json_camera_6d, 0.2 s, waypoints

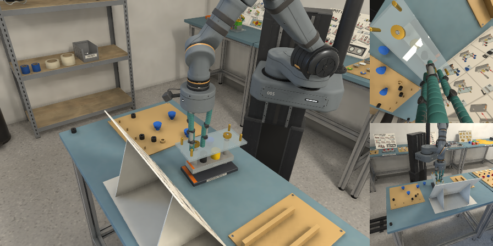R 33 64 915, -2 84 54, 55 46 -70, 32. Base. Camera 678, 2 -84 -54
{"arm": {"position": [0.033, 0.064, 0.915], "rotation": [0.833, -0.282, 0.476, 0.552, 0.458, -0.697], "gripper": 0.032}, "base": [0.000, 0.000, 0.000]}

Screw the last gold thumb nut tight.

{"arm": {"position": [0.033, 0.063, 0.915], "rotation": [0.484, -0.460, 0.744, 0.875, 0.276, -0.398], "gripper": 0.041}, "base": [0.000, 0.000, 0.000]}
